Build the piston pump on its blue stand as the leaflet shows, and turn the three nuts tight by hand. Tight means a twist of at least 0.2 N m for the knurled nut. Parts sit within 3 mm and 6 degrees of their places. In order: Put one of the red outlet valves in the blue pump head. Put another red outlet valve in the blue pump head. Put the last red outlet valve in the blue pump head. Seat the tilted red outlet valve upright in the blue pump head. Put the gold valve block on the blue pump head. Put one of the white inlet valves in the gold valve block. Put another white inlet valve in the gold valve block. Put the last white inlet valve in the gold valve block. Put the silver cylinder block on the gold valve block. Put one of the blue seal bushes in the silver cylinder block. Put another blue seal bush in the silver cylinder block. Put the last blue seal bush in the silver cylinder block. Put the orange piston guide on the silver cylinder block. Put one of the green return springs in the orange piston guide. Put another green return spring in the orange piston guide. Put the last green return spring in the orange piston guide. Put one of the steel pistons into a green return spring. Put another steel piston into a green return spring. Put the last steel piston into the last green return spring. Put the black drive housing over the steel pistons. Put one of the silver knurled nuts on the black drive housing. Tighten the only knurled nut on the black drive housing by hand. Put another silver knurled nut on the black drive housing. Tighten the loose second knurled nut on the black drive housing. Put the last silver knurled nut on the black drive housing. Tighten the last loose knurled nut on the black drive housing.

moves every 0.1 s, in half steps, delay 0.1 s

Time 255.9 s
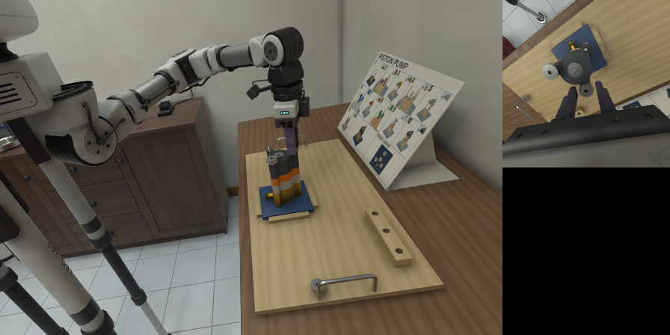C532 R518587400500600500517500599034e452541463

R500500500500380500500
R500500500500380500500
R500500500500378500500
R500500500500378500500
R500498500500380500500
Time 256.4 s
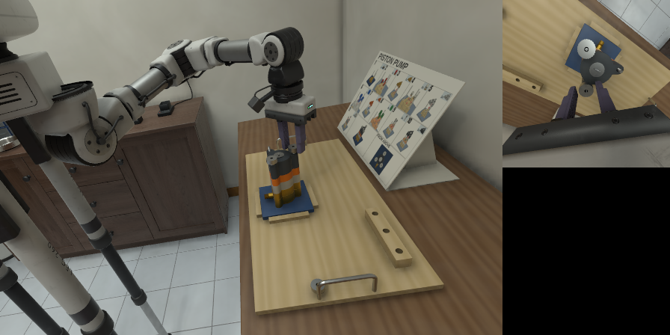C532 R518587400500600500421500561034e451534462

R500500500500380500500
R500500500500378498500
R500500500500378498500
R500500500498380500500
R500500498498380500500e498498500
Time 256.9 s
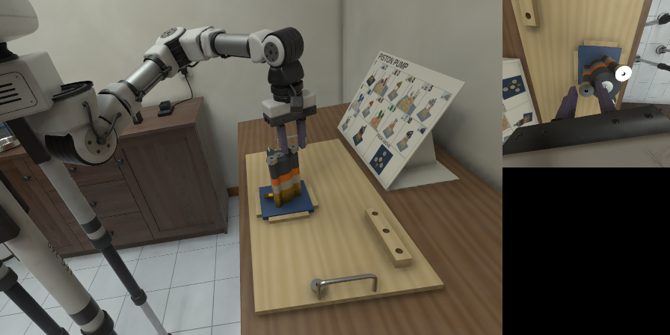C532 R518587400500600501409501458034e449526460

R500500500500378500500e500504502
R500500500500380500500e500504502
R500498500500380500500e500504502
R500500500500378500500
R500500500500378500500e500504502
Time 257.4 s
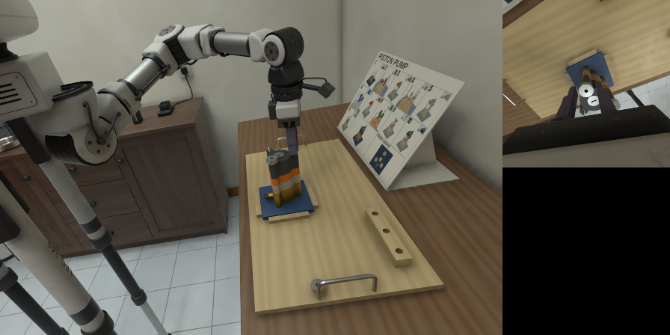C532 R518587400500600500495500400034e449525460

R500500500500380500500e500504502
R500500500500380500500e500500500
R500500500500378500500e500502500
R500500500500378500500
R500500500500380500500e499486496
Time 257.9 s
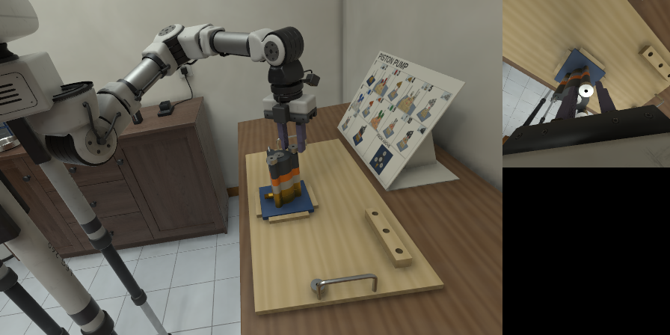C532 R518587400500600500586500449034e449525460

R500500500500384500466e502502500
R500500500500404500500e502508502
R500502500500428500500
R500500500500460500500
hold
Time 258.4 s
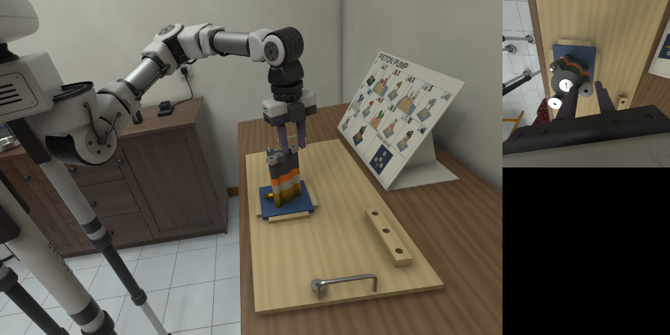C532 R518587400500600500593499537026e449524460

hold
hold
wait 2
R500498500500530500500
R500498500500562500500
R498498500500590500500
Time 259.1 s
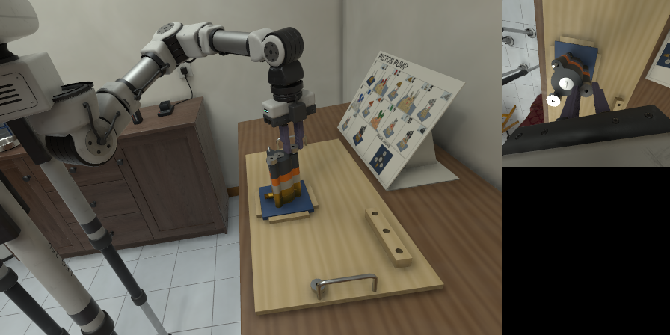C532 R518587400500600500593500536023e449524460

R500498500500608500500
R500498500500618500500
R500498500500622500500e507534507
R500498500500622500500
R500498500500622500500
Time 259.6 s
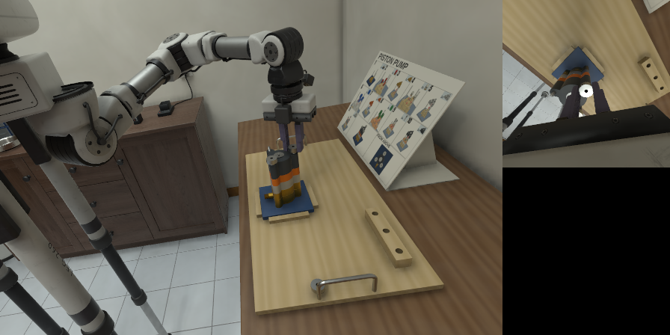C532 R518587400500600500584500445023e450531462

R500498500500620500500
R500498500500620500500
R500498500500622500500
R500498500500622500500e506528503
R500498500500622500500
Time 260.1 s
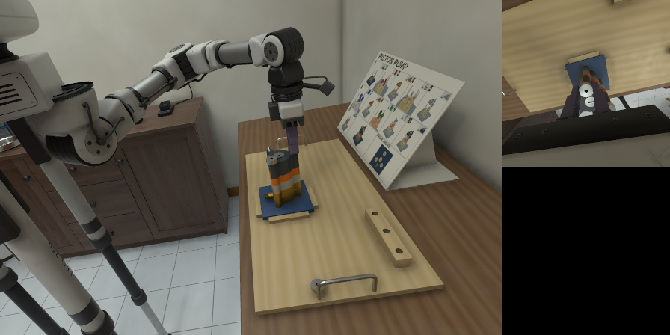C532 R518587400500600500490500400023e452538463

R500498500500620500500
R500498500500620500500
R500498500500622500500e500500500
R500498500500622500500e496484499
R500498500500620500500
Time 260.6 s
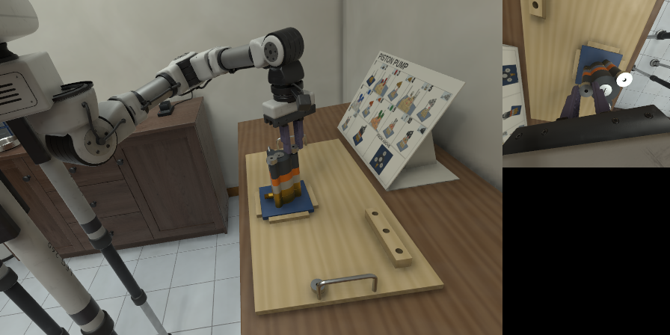C532 R518587400500600500407500463023e453543463

R500500500500620500500
R500500500500622500500
R498500500500622500500e496490501
R498500500500622500500
R498500500500620500500
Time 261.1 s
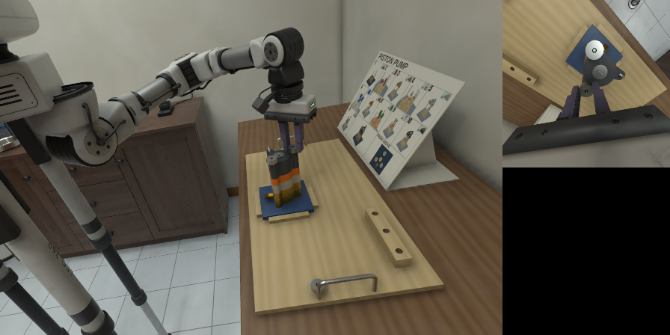C532 R518587400500600500424500565023e453543463

R500500500500620500500
R500500500500622500500
R500500500500618500511
R498500500500598500500
R498498500500570500500
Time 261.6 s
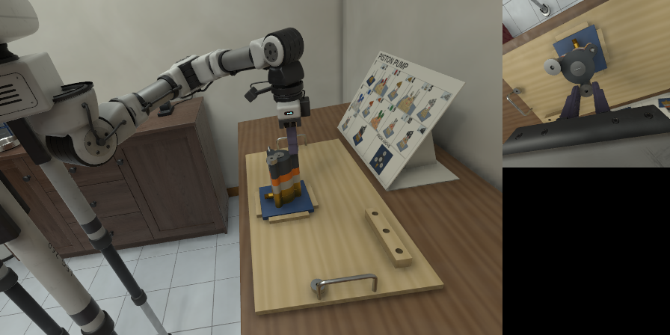C532 R518587400500600500521500598023e453546463

R498498500500538500500
hold
R500500500500502500500
hold
hold
hold
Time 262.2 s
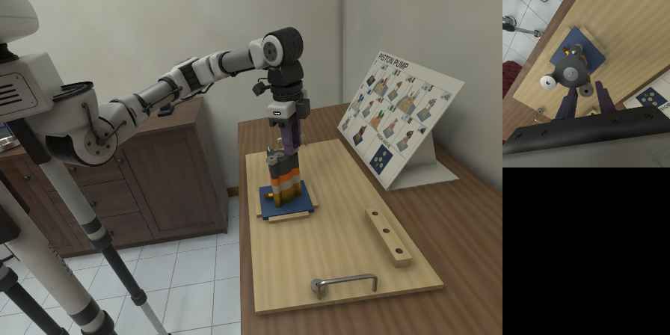C532 R518587400500600500552500585034e454547463

R500502500500472500500
R500502500500440500500
R500500500500408500500
R500500500500390500500
R500500500500382500500
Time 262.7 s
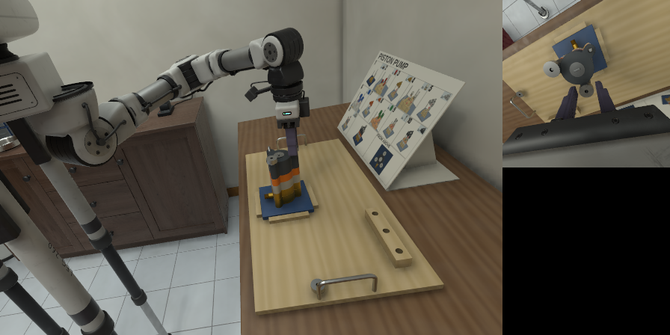C532 R518587400500600500506500600034e453545463

R500500500500380500500
R500500500500378500500
R500500500500378498500
R500500502500378500500
R500500500498380500500
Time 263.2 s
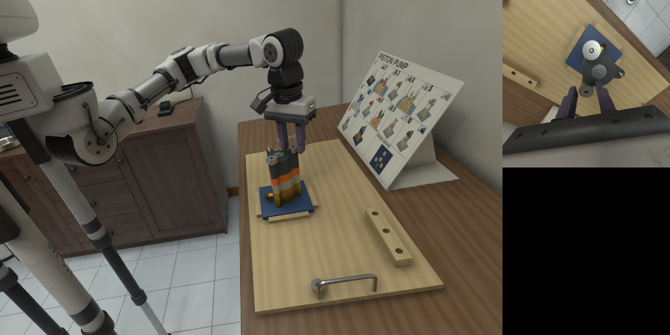C532 R518587400501600501415500552034e452539463

R500500500498380500500
R500500500500380500500
R500500500500378500500e496480498
R500500500500378500500
R500500500500380500500
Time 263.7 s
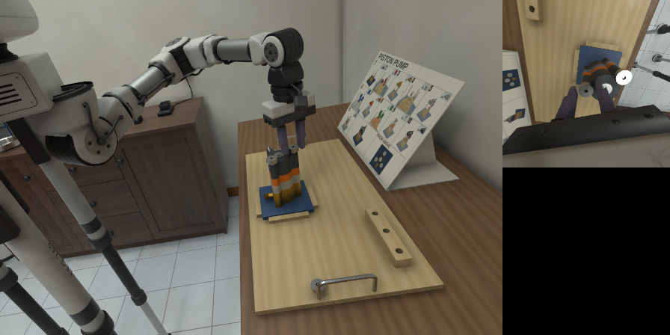C532 R518587400500600500414500449034e451533462

R500498500500380498500
R500498500500380498500
R500500500500378500500
R500500500498378500500e497484496
R500500500500380500500e500502502
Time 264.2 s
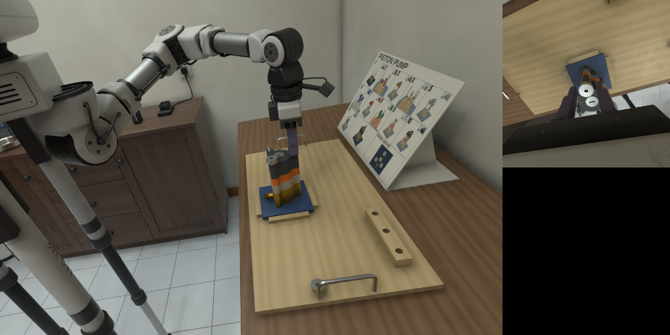C532 R518587400500600500506500400034e449525460

R500500500500380500500
R500500500500380500500e502504500
R500500500500380500500e500506502
R500500500500378500500e500500500
R500500500500378500500e500502500
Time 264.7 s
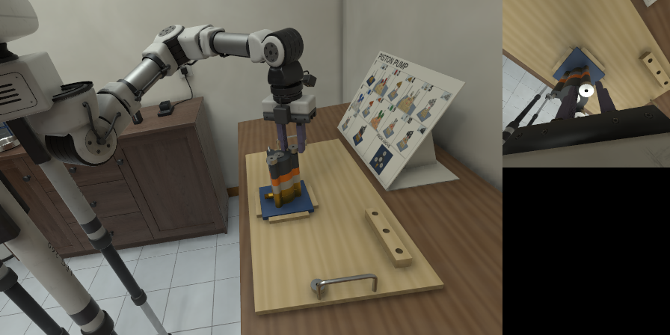C532 R518587400500600500591500458034e449525460

R500500500500384500466
R500500500500404500500
R500498500500428500500e497482496
R500500500500462500500
R500500500500486500500
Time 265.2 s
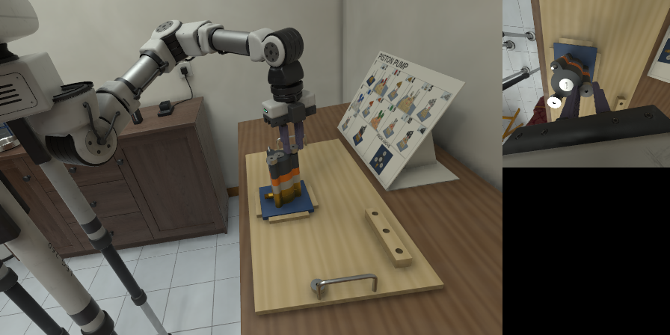C532 R518587400500600500591500540023e448522459

hold
hold
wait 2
R500500500500530500500
R498500500500562500500
R498500500500592500500
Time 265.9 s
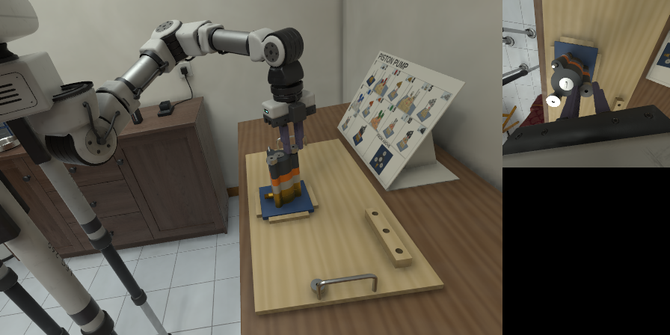C532 R518587400500600500593500536023e449522460

R498500500500610500500
R498500500500618500500
R498500500500620500500
R498500500500622500500
R498500500500622500500e507538507
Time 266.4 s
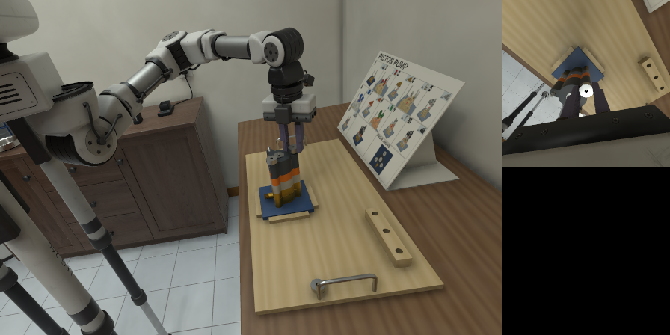C532 R518587400500600500584500445023e450530461

R498500500500622500500
R498500500500622500500
R498500500500622500500
R498500500500620500500
R498500500500620500500
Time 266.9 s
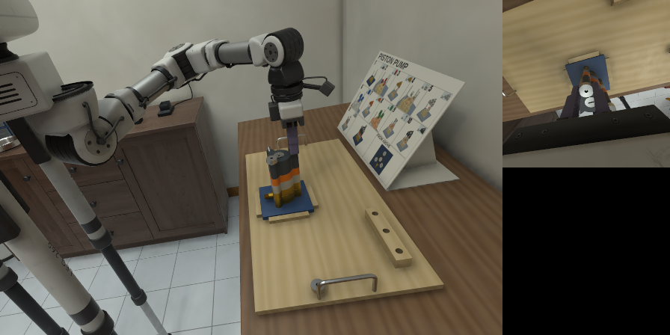C532 R518587400500600500490500401023e452537463

R498500502500622500500
R498500502500622500500
R498500502500622500500
R498500502502622500500
R498500502502620500500e498492500
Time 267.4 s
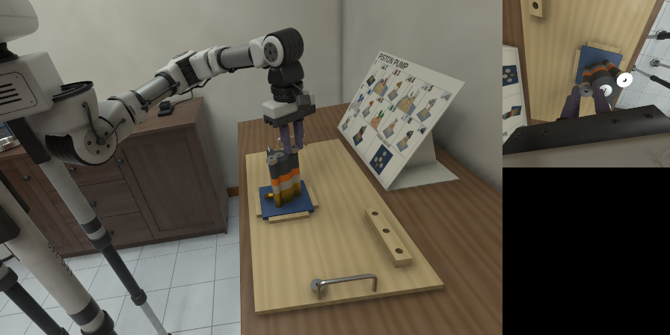C532 R518587400500600500407500463023e453543463

R498500502500620500500
R498500502500622500500
R498500502500622500500
R498502502500622500500e498490500
R498502502500620500500e494480501
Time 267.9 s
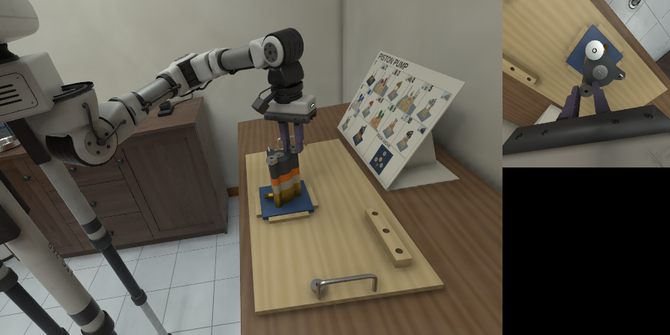C532 R518587400500600500424500565023e453544463

R498502502500620500500
R498502502502622500500
R498502502502618500511
R498500500500598500500
R498500500500570500500
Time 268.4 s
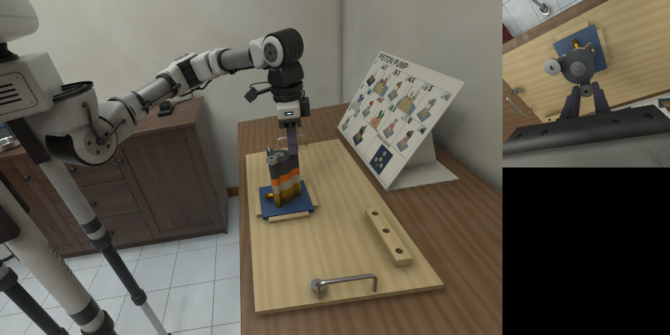C532 R518587400500600500521500598023e453544463

R498500502500538500500
R500500500500514500500
hold
hold
hold
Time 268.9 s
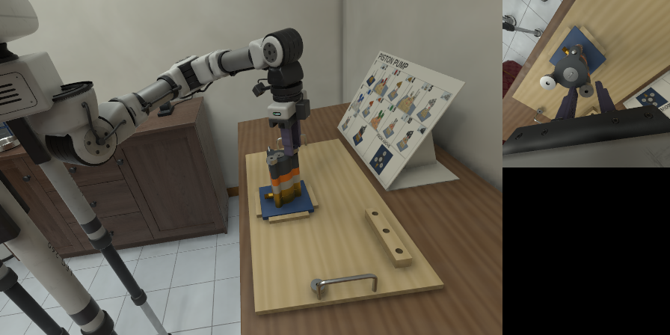C532 R518587400500600500552500585034e453546463

hold
R500500500500472500500
R500500500502440500500
R500500502502410500500
R500500500500390498500
R500500500498380498500
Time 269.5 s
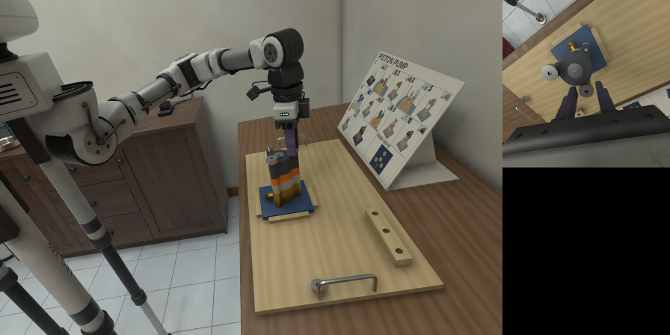C532 R518587400500600501517499599034e453543463

R500500500498380500500
R500500502500380500500
R500500500500378500500
R500498500500378500500
R500500500498380500500
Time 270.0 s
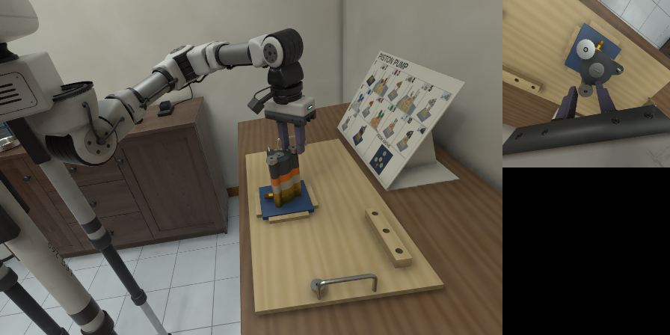C532 R518587400501600501421500561034e452538463

R500500500498380498500
R500500500500380498500
R500500500500380500500
R500500500498378500500e497480496
R500500500498378500500
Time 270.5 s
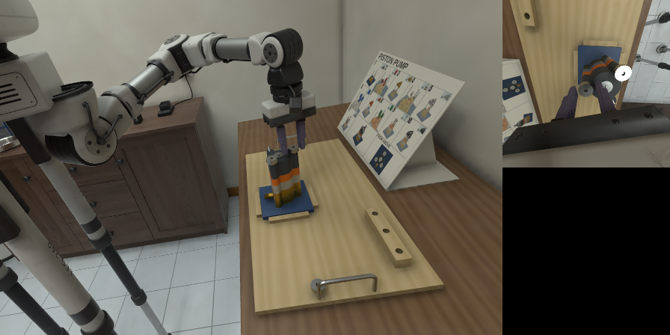C532 R518587400501600501409501459034e450530462

R500500500500380500500
R500500500500380500500
R500498498500380498500e498492498
R500500500500378498500e498502502
R500500500500378500500e498496500
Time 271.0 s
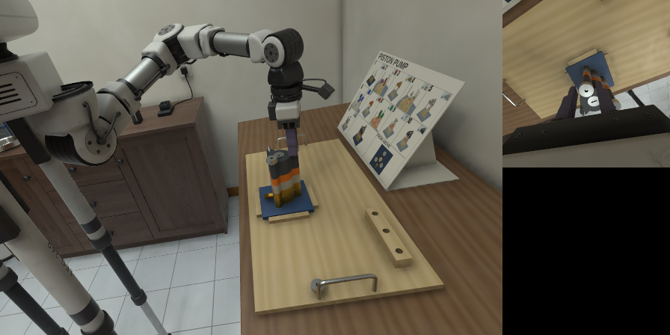C532 R518587400501600501494501400034e449525460

R500500500500380500500e500504502
R500500500500380500500
R500500500500380500500e498496500
R500500500500378500500e500502502
R500500500500380498500
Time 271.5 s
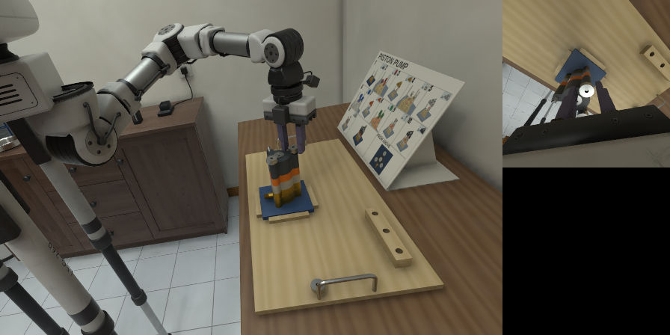C532 R518587400500600501586500449034e449524460

R500500500500384500466
R500500500500404500500e495476493
R500500500500428500500
R500500500500460500500
hold
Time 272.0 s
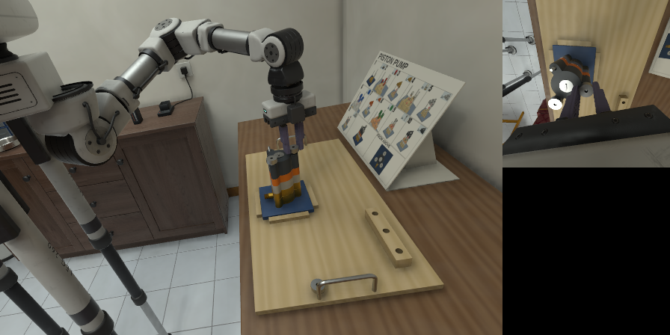C532 R518587400500600501593499537024e448520459

hold
hold
hold
hold
R498500502500530500500
R498500502498562500500
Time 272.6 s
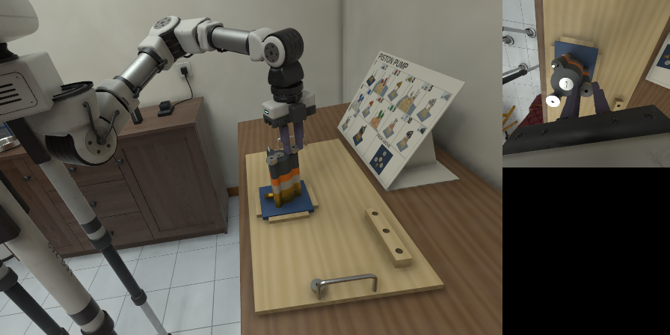C532 R518587400500600501591499541023e448520458

R498500502498590500500
R498500500500610500500
R498500500500620500500
R498500502500622500500
R498500502500622500500
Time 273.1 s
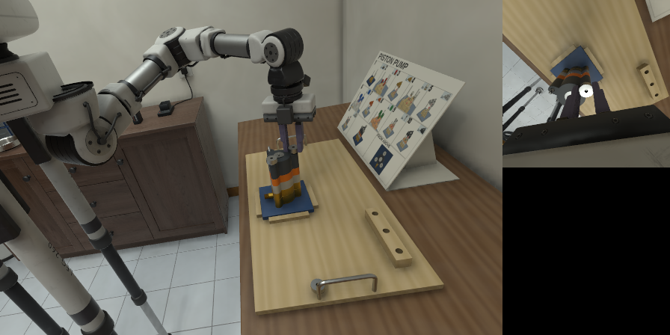C532 R518587400501600500589499455023e449526461

R498500502500622500500e505536509
R498500502500622500500
R498500502500622500500
R498500502500622498500
R498500502500622498500
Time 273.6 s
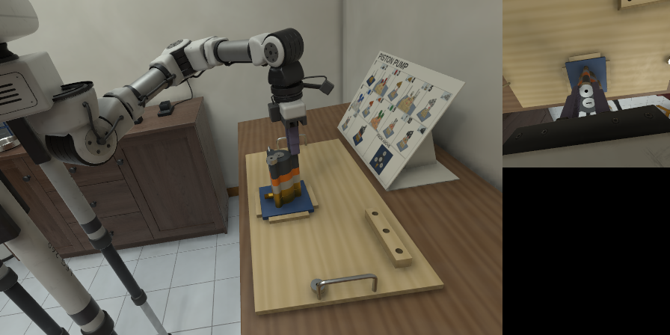C532 R518587400500600500502500400023e451534462

R498500502502622500500
R498500502502622500500
R498500502502622500500
R498500502502622500500e506526501
R498500502502622500500
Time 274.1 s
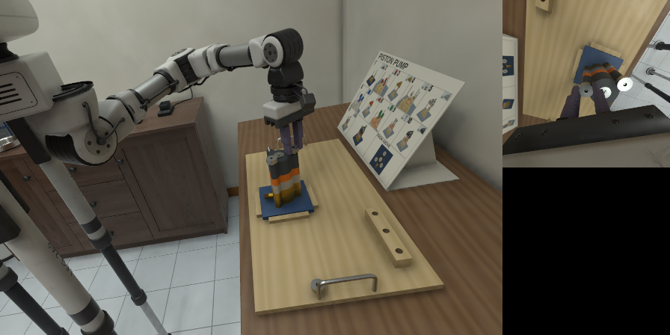C532 R518588400501600500412500452023e452540463

R498500502502622500500
R498500502502622500500e496490501
R498500502500622500500
R498500502500622500500
R498500502500624500500
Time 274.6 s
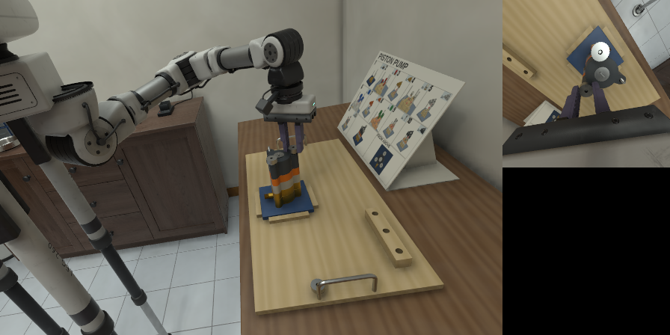C532 R518588400500600500416500555023e452543463

R498500502500624498500e500504500
R498500502500622498500e494482501
R498502502502622500500
R498502502502618500511
R498500502502598500500
